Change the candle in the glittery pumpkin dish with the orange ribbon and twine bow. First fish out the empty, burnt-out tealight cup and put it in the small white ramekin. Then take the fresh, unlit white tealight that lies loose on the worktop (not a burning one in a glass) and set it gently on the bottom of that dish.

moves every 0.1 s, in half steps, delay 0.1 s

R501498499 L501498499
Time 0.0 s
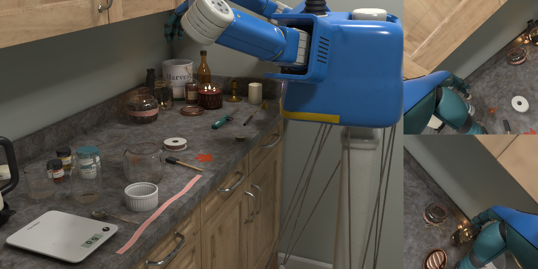C520 R490580760500600500405500531096t515488623i521606624m504606625e581564790 L487562646500600500595500469096t515512623i521394624m504394625e501537557

Lt507496501i500497499m500499500
Lt537474501i501491496m500491499
R503496497 Lt558443487i503475486m500478495
Lt551418467i505469479m500461482
Lt512410453i505470475m500464479
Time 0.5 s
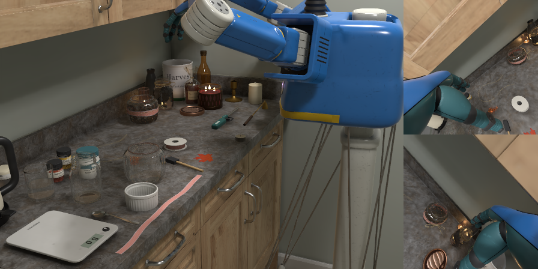C520 R490580760500600500405500531096t515488623i521606624m504606625e581564790 L487562646500600500595500469090t551490624i522386621m504384624e501537557

Lt487436463m500480487
Lt479466481i501496496m500493493
Lt486489496i499502502m500501500
Lt494505505i493525519m500526515
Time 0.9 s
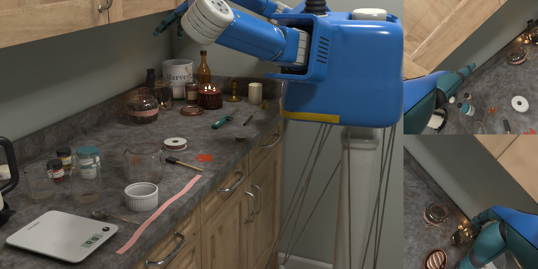C520 R490580760500600500405500531096t515488623i521606624m504606625e581564790 L487562646500600500595500469032t564402577i527359600m504350606e501537557

Lt492520511i490559528m500572516
Lt482535511i492580520m501598482
Lt468542501i497569506m502577455
Lt465542498i501539497m502536455
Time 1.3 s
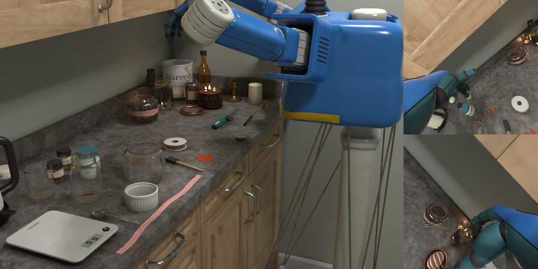C520 R490580760500600500405500531096t515488623i521606624m504606625e581564790 L487562646500600500595500469000t558411585i516411628m504421621e501537557

Lt469543496i501515497
Lt472541493i500508498
Lt474539492i500504499m500503498
Lt488524501m499502504
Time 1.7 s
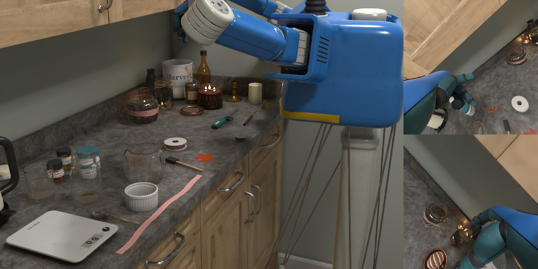C520 R490580760500600500405500531096t515488623i521606624m504606625e581564790 L487562646500600500595500469000t552413590i515442627m506457576e501537557

Lt499511504i500505499m499497509
Lt507502503m499496509
Lt511497495i501504499m500496509
Lt535511490m500495509
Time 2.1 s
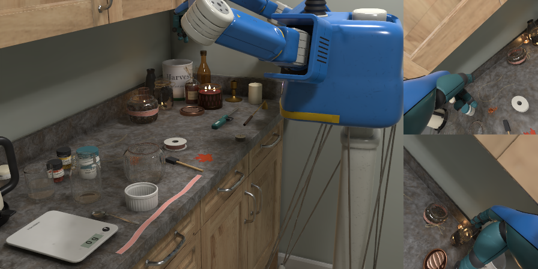C520 R490580760500600500405500531096t515488623i521606624m504606625e581564790 L487562646500600500595500469000t553414594i516446626m505455584e501537557

Lt534515489m500494509
Lt530517488m500493509
Lt525518485m499493508
Lt520517485m500492508
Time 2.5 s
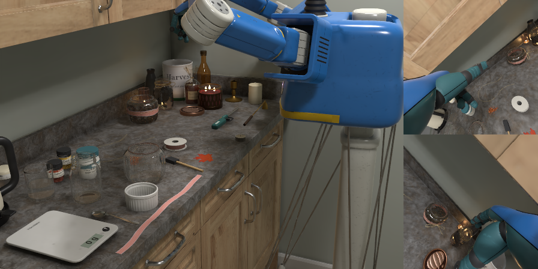C520 R490580760500600500405500531096t515488623i521606624m504606625e581564790 L487562646500600500595500469000t591427580i517446626m505448596e501537557

Lt517517484m500491508
Lt515518483m500490507
Lt512519484m500490507
Lt510521486m500489506
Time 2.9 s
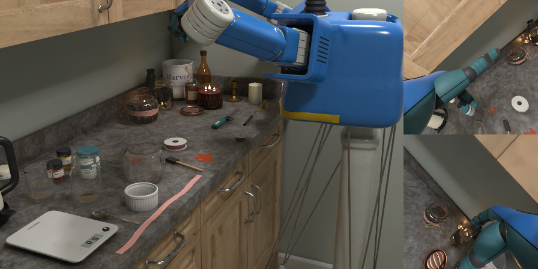C520 R490580760500600500405500531096t515488623i521606624m504606625e581564790 L487562646500600500595500469000t613447560i517446626m505438605e501537557

Lt508523487m500488505
Lt506524487m500488505
L504496496t503524488m500487504
Lt501522489m500489503
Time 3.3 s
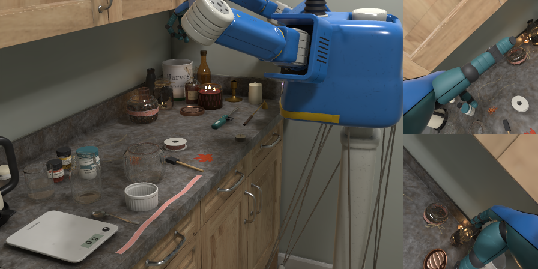C520 R490580760500600500405500531096t515488623i521606624m504606625e581564790 L487562646500600500595500469025t623475544i517446626m505423612e501537557

L506496497m500491503
L504496499m500494503
Lm500496503
Lm499496503
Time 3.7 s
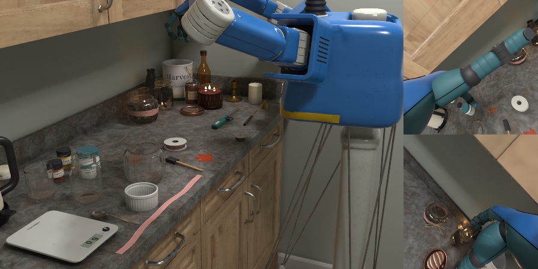C520 R490580760500600500405500531096t515488623i521606624m504606625e581564790 L487562645500600500595500469048t623492536i517446626m505412617e501536557

L500502503m499496503
L494520514500502500500m500496503
L486542531500506500500m500496502
L477564548500508500500m500495502
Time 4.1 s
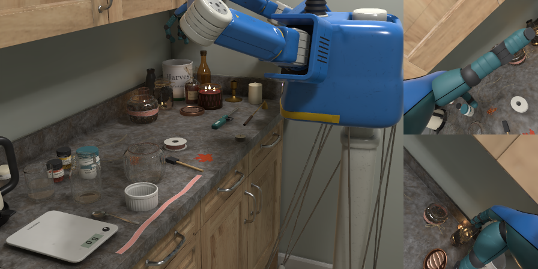C520 R490580760500600500405500531096t515488623i521606624m504606625e581564790 L486565648500600500595500468051t623493535i517446626m504407620e500537558

L473576558500510500500m500495502
L473584563500512500500m500495502
L471586565501512501500m500495502
L473584563501512501500m500495501
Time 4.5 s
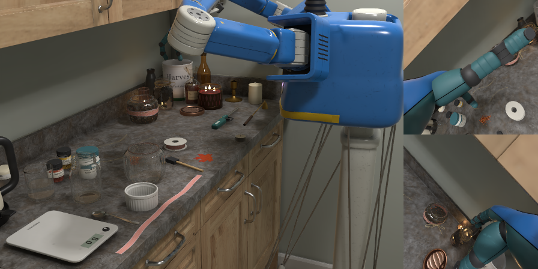C520 R490580760500600500405500531096t515488623i521606624m504606625e581564790 L480581660501600499592499461054t623493535i517446626m504400623e492545567

L473582561501510501500m500495501
L471584562501510501500m500495501e471548551
L470582563501512501500m500495501
L468576568501512501500m500496501
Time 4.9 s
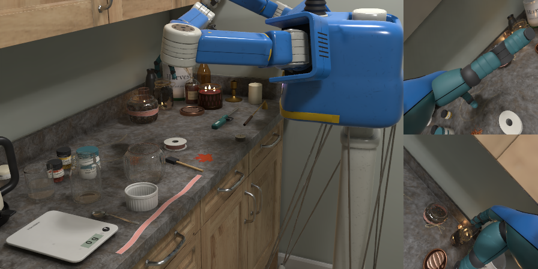C520 R490580760500600500405500531096t515488623i521606624m504606625e581564790 L474599673501600499589499454058t623493535i517446626m504394624e484555578

L467570575501514501500
L463560582501514501500
L460550587501516501500
L454534593501516501500
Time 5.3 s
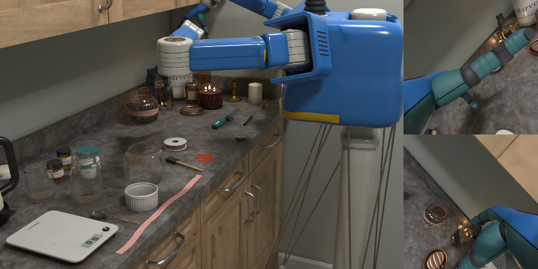C520 R490580760500600500405500531096t515488623i521606624m504606625e581564790 L467613690501600499584499446059t623493535i517446626m504391625e480565590

L454522596503516500500e494514582
L454510599504516501500
L453502597503516503500
L451496599503518503500
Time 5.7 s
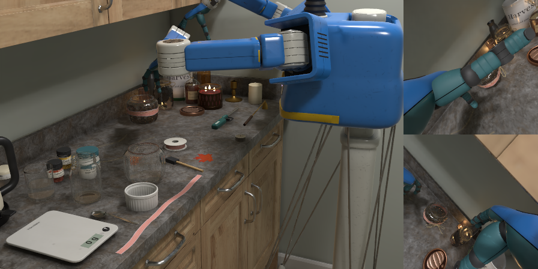C520 R490580760500600500405500531096t515488623i521606624m504606625e581565790 L457619710501600499577499436059t623493535i517446626m504391625e479569607

L451496599501518501500
L453494597501516501500
L457494593503516500500
L464494575504514501500
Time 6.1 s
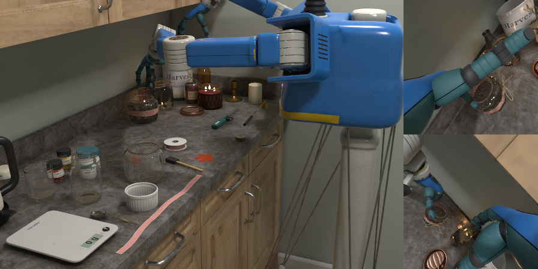C520 R490580760500600500405500531096t515488623i521606624m504606625e581564790 L447619731501600499569499427059t623493535i517446626m504391625e482570628

L474496551503510503500
L487494524
hold
hold
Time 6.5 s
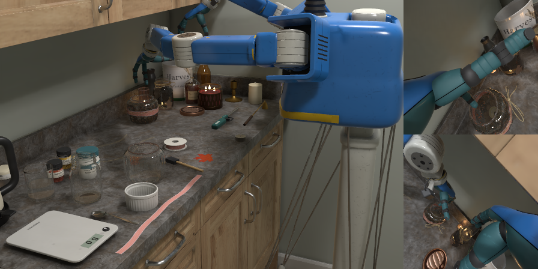C520 R490580761500600500405500531096t515488623i521606624m504606625e581564790 L443619741500600499564499423059t623493535i517446626m504391625e488570643

L500494494
L500496497t500499499
L500512497
L501536496499500499500
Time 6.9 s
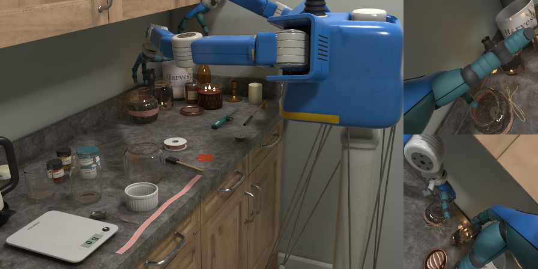C520 R490580760500600500405500531096t515488623i521606624m504606625e580564790 L443619740500600500564500423059t623492535i517446626m504391625e488570643

L501554493t500499499
L503560494499500499500t500499499e510526510
L504562493e508524509
L504556493t500499499e508526509
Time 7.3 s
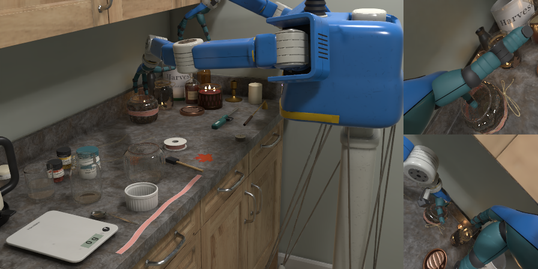C520 R490580760500600500405500531096t515488623i521606624m504606625e581564790 L443631740501600499564498423057t623491533i517446626m504391625e489575644

L504554493
L503552494
L503552497t500499499
L500548500
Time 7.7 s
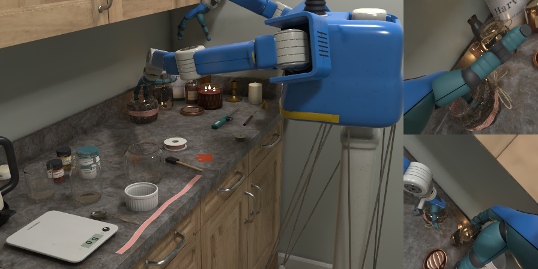C520 R490580760500600500405500531096t515488623i521606624m504606625e581564790 L443643739501600499564498423056t623490533i517446626m504391625e490581644

L501542501
L501534501t500500499
L501528499
L501524496t500500499
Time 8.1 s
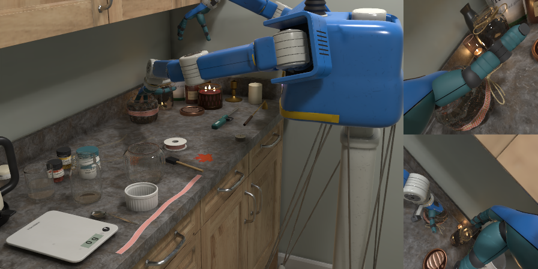C520 R490580760500600500405500531096t515488623i521606624m504606625e581564790 L443652740501600499564498423056t623489532i517446626m504391625e494586648

L503516497t500500499
hold
Lt500500499
hold
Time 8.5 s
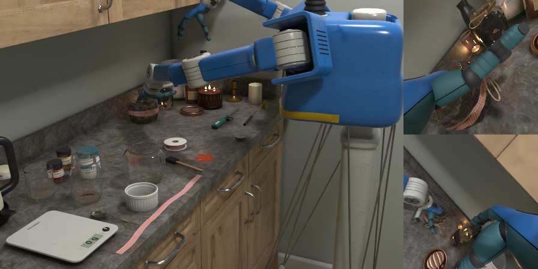C520 R490580760500600500405500531096t515488623i521606624m504606625e581564790 L443655740501600499564498423055t623489531i517446626m504391625e496588650

Lt500500499
hold
Lt500500499
L503494494
hold
Lt500499499
hold
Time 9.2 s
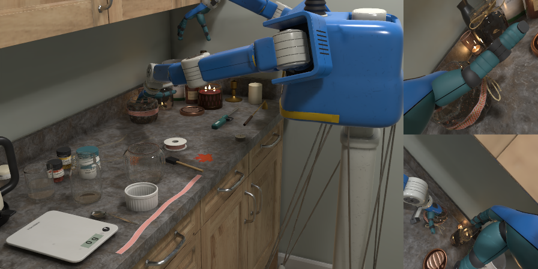C520 R490580760500600500405500531096t515488623i521606624m504606625e581564790 L443655740501600499564498423054t623488529i517446626m504391625e495588649

hold
Lt500500499m500506501
hold
Lm500506501
Lt500500499m500506501
Lm500506501
hold
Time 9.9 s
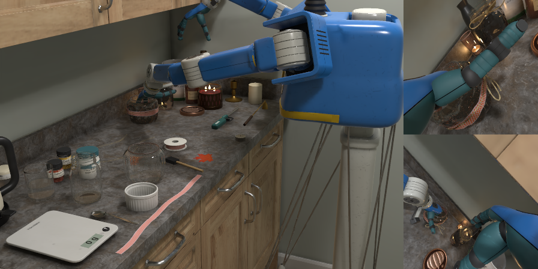C520 R490580760500600500405500531096t515488623i521606624m504606625e581564790 L443655740501600499564498423051t623488528i517447626m504397626e495588649

Lt500499499m499506500
Lm499506500
hold
Lt500499499i499497501m500503501
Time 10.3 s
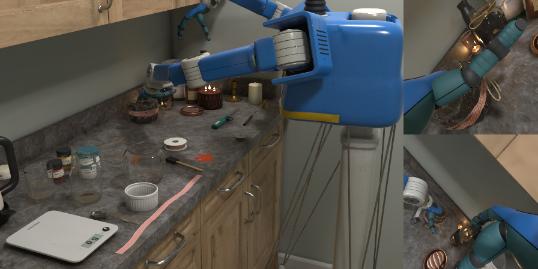C520 R490580760500600500405500531096t515488623i521606624m504606625e581564790 L443655740501600499564498423048t623487527i517449625m503400626e495588649

Lm501503501
hold
Lt500500499
hold
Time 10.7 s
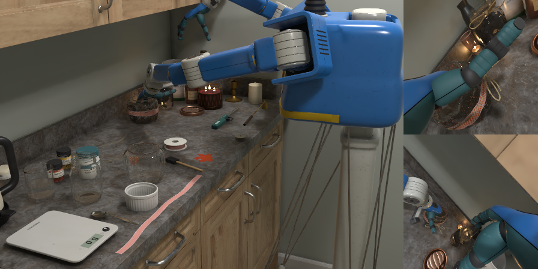C520 R490580760500600500405500531096t515488623i521606624m504606625e581564790 L443655740501600499564498423047t623486526i517449626m503400627e495588649

L503488494t500500499
L503474494t500500499
L501456496
L501444496
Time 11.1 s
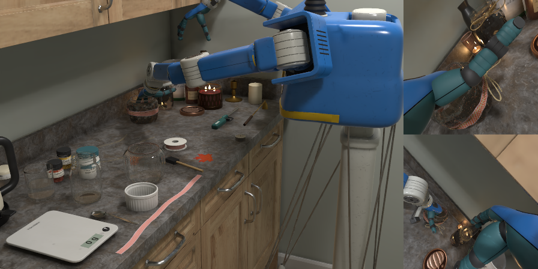C520 R490580760500600500405500531096t515488623i521606624m504606625e581564790 L443653740501600499564498423047t623486526i517449626m503400627e494587648

L503436494
L501430496
L501422499e489458497
L503422497
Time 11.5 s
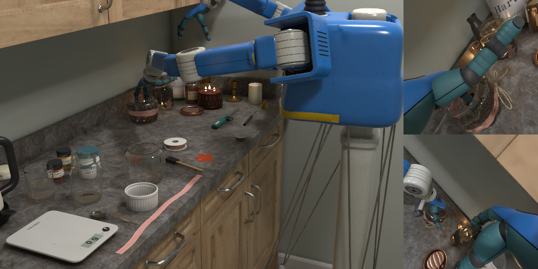C520 R490580760500600500405500531096t515488623i521606624m504606625e581564790 L442641740501600499564499423047t623486525i517449626m503400627e491581645

L501428496
L503442497m500503500
L501462496
L503482497
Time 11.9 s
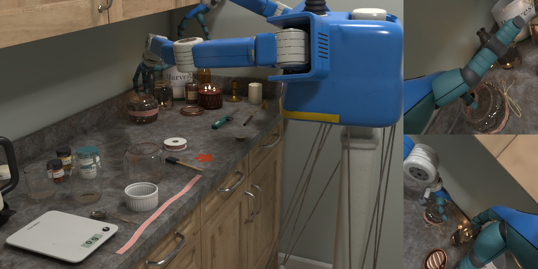C520 R490580760500600500405500531096t515488623i521606624m504606625e581564790 L442627740501600499564499423047t623486525i517449626m503400627e488574644

Lm501503500
hold
hold
hold
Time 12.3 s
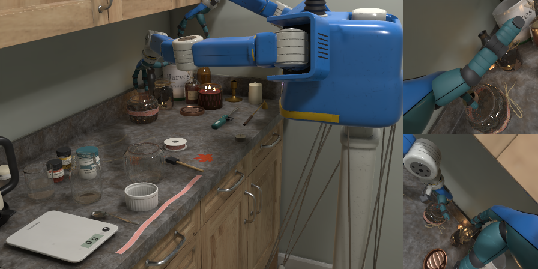C520 R490580760500600500405500531096t515488623i521606624m504606625e581564790 L442625740501600499564498423047t623486525i517449626m504400627e488573644

L504492470500498500500
L509490441500496500500
L509486410500494500500e461494404
L512484393500492500500e466492388
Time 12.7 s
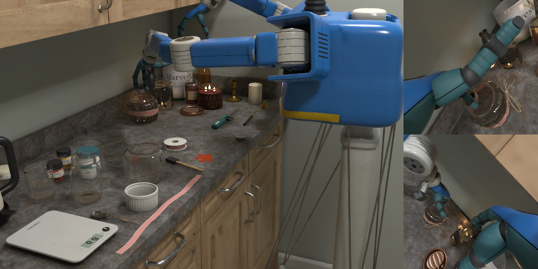C520 R490580761500600500405500531096t515488623i521606624m504606625e581564790 L443624735501600499565498424047t623486525i517449626m504400627e485573637

L512484384500492500500e473492389
L514486383501494499500e481492390
L514492386500492500500
L512494387499490499500
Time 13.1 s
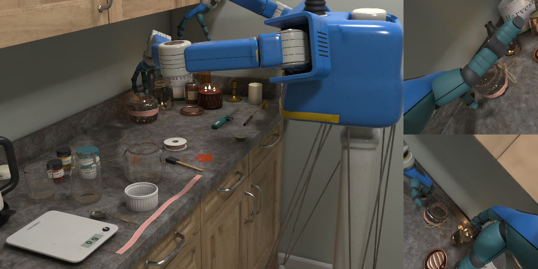C520 R490580760500600500405500531096t515488623i521606624m504606625e581564790 L445622713500600500569500427047t623486525i517449626m504400627e479571612

L514496388499490499500
L514498386500490500500
L514498386500492500500
L512496384499492499500e528488400
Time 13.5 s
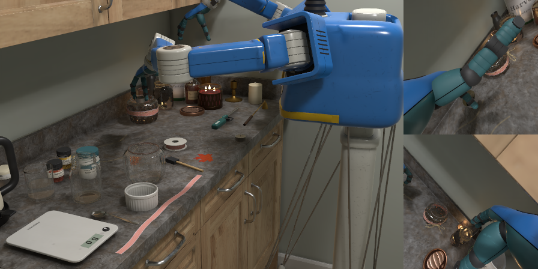C520 R490580760500600500405500531096t515488623i521606624m504606625e581564790 L448622690500600500574500432047t623486525i517449626m504400627e480571590

L514496386499492499500e535480401
L514498386500490500500e542476403
L512498387500492500500
L514498388500492500500
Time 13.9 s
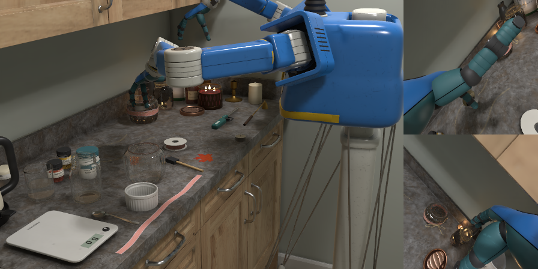C520 R490580760500600500405500531096t515488623i521606624m504606625e581564790 L450621666499600500578501437047t623486525i517449626m504400627e488567569

L512498387499492499500
L512498387499490499500
L514498388500490500500
L514498388500492500500
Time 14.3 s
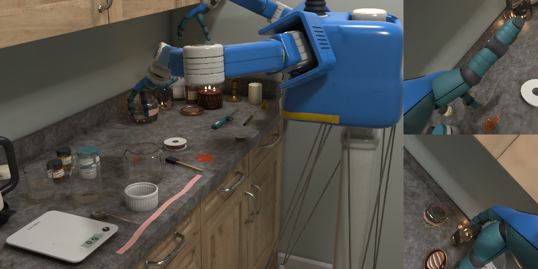C520 R490580760500600500405500531096t515488623i521606624m504606625e581564790 L452622643499600500581500442047t623486525i517449626m504400627e501562551

L514498388500492500500
L515498390500492500500
L514498388500492500500
L514496388500492500500
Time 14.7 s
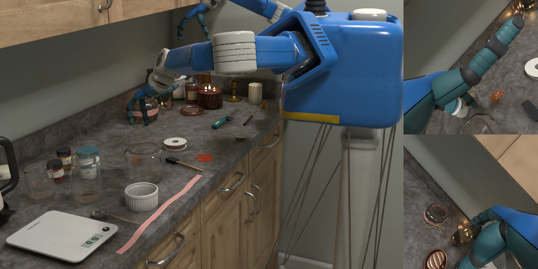C520 R490580760500600500405500531096t515488623i521606624m504606625e581564790 L455622620499600500585501447047t623486525i517449626m504400627e518552538

L514496388500490500500
L514498388500490500500
L514498388500492500500
L514498388500492500500
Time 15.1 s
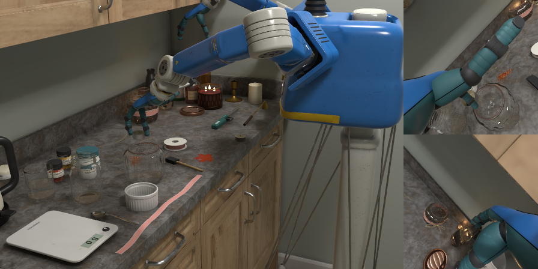C520 R490580760500600500405500531096t515488623i521606624m504606625e581564790 L457622597499600501588502452047t623486525i517449626m504400627e536541533

L512500393500488500500
L512504398500486500500
L511518405
L511534419
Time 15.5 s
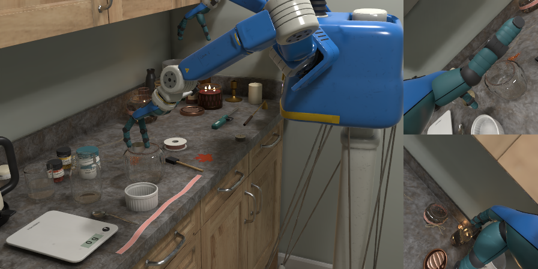C520 R490580760500600500405500531096t515488623i521606624m504606625e581564790 L460622575498600501591502460047t623486525i517449626m504400627e547533534

L509556444
L506574463
L504570484
R501498501 L503556494
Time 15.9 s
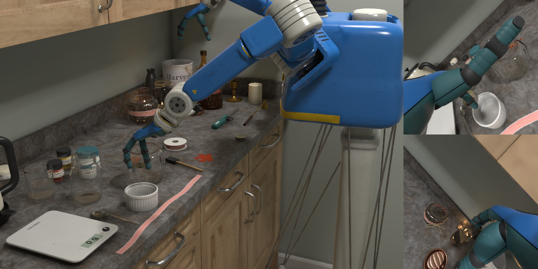C520 R490580760500600500405500531096t515488623i521606624m504606625e581564790 L461633562498600501592502460047t623486525i517449626m504400627e546535533

L503528500
hold
hold
hold
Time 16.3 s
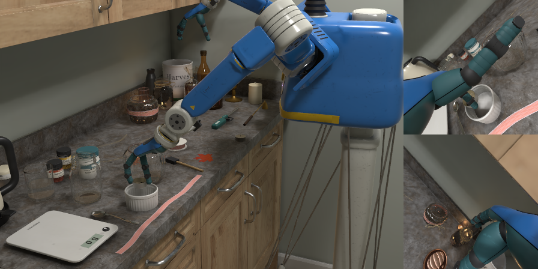C520 R490580760500600500405500531096t515488623i521606624m504606625e581564790 L461641561499600501592502460047t623486525i517449626m504400627e542538532

hold
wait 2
L500498503
hold
hold
